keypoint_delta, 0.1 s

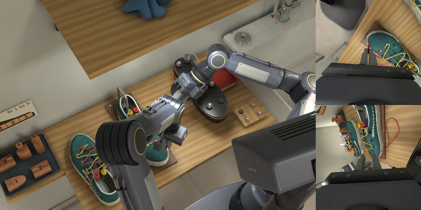R 58 1150 713, -61 71 -37, 65 71 29, 22. L 40 1205 596, 0 100 0, -89 0 46, 4. Base. Camera 2135, 0 85 53, 100 -1 0

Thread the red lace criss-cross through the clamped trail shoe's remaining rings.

R490510494502499497499500503 L475506511507499503493499498 B500500500
